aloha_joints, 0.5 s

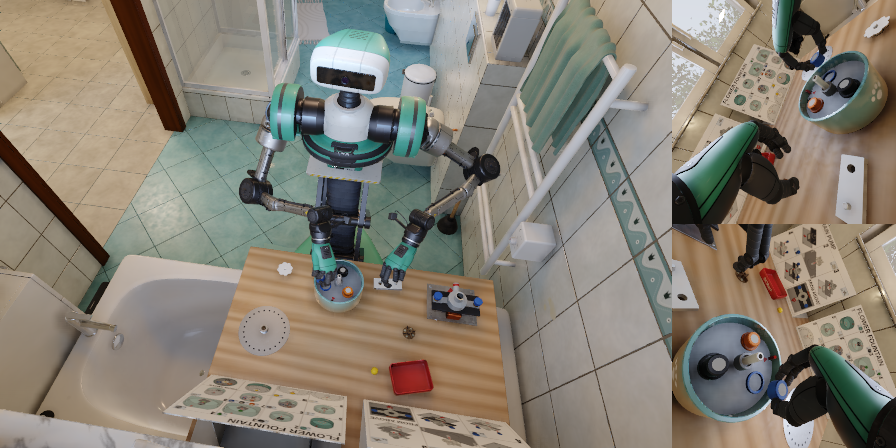R joints 36 20 -50 115 12 -88 17, 465 -20 119, 16 -25 -96, 83 55 -1, 23, tips 15 26 124, 24 65 126, 6 65 125, -10 43 56, -22 42 51. L joints 1 65 -16 132 38 -47 7, 439 215 121, 32 10 -94, -74 65 -18, 36, tips 15 -21 125, 24 -72 126, 6 -72 126, -10 -40 66, -21 -39 60. Torso joints 296. Base. Camera 1046 75 1220, -59 -6 -81, -14 99 3
[0.025, 1.142, -0.281, 2.299, 0.667, -0.817, 0.114, 0.38, 0.015, -0.021, 0.125, 0.024, -0.072, 0.126, 0.006, -0.072, 0.126, -0.010, -0.040, 0.066, -0.021, -0.039, 0.060, 0.627, 0.355, -0.869, 2.002, 0.202, -1.537, 0.289, 0.24, 0.015, 0.026, 0.124, 0.024, 0.065, 0.126, 0.006, 0.065, 0.125, -0.010, 0.043, 0.056, -0.022, 0.042, 0.051, 0.296, 0.000, 0.000, 0.000]

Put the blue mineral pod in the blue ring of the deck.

[-0.053, 1.078, -0.231, 2.254, 0.520, -0.820, 0.231, 0.38, 0.015, -0.021, 0.125, 0.024, -0.072, 0.126, 0.006, -0.072, 0.126, -0.010, -0.040, 0.066, -0.021, -0.039, 0.060, 0.604, 0.323, -0.917, 1.940, 0.144, -1.476, 0.315, 0.09, 0.017, 0.038, 0.121, 0.023, 0.057, 0.124, 0.006, 0.061, 0.124, -0.011, 0.043, 0.056, -0.022, 0.042, 0.051, 0.296, 0.000, 0.000, 0.000]
